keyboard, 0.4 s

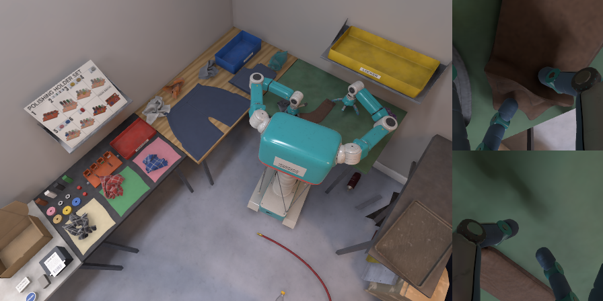R 716 1487 1052, 1 100 0, -65 1 -76, 28, tips 0 -21 123, 96 0 108, 0 21 123, -96 0 108. L 352 1530 1031, 0 100 1, 87 0 -48, 32, tips 0 23 123, 92 0 112, 0 -23 123, -96 0 108. Base. Camera 2350, -7 89 45, 100 8 0

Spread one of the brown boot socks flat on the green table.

R> d26 s31 x1 L> f1 w1 q1 x1
